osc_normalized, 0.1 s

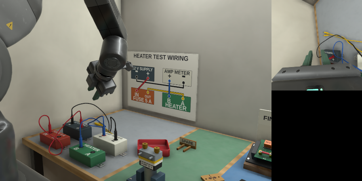R 553 291 159, 25 72 -65, -4 -66 -75, 30. Base. Camera -28 -394 347, 75 63 -20, 64 -77 0

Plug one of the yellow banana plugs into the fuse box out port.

[0.053, 0.048, 0.001, 0.033, 0.088, -0.064, 0.46, 0.000, 0.000, 0.000]
